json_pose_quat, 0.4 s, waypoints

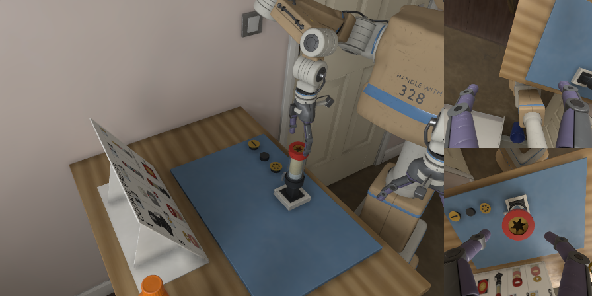R 310 -281 271, 0 0 -100, 61 80 0, 88, tips 0 -53 146, 0 52 147. L 427 78 328, 0 0 -100, 0 -100 0, 126, tips 0 75 146, 0 -74 147. Base. Camera 1100 98 978, -57 -50 -65, -64 76 -2
{"right": {"position": [0.310, -0.281, 0.271], "rotation": [0.001, 0.320, 0.948, 0.000], "gripper": 0.088, "thumb": [0.000, -0.053, 0.146], "index": [0.000, 0.052, 0.147]}, "left": {"position": [0.427, 0.078, 0.328], "rotation": [0.001, -1.000, 0.001, 0.001], "gripper": 0.126, "thumb": [0.000, 0.075, 0.146], "index": [0.000, -0.074, 0.147]}, "base": [0.000, 0.000, 0.000]}

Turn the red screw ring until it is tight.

{"right": {"position": [0.325, -0.292, 0.310], "rotation": [0.000, 0.319, 0.948, -0.001], "index": [0.000, 0.051, 0.147]}, "left": {"rotation": [0.001, -1.000, 0.001, 0.000]}}
